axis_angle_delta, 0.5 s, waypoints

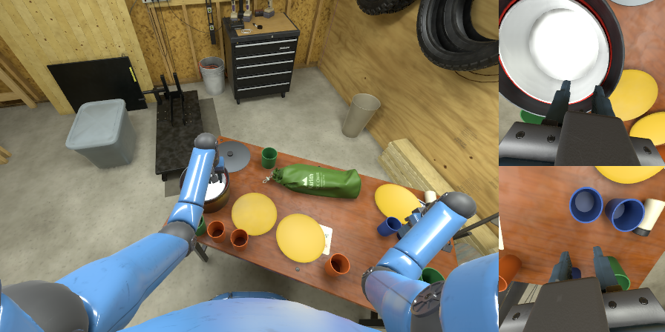R 363 -573 163, 0 0 -100, 6 -100 0, 35. L 588 144 165, 0 0 -100, 9 -100 0, 35. Base. Head 0 54. Camera 105 0 927, 59 0 -81, 0 -100 0

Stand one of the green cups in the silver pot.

right position: 0.0 0.0 0.1; rotation: 0.39 -0.91 0.10 0.1
left position: -0.1 0.0 0.0; rotation: 0.79 -0.61 0.08 0.1
base: -3.6 -1.6 -9.6
head: 0.4 0.2
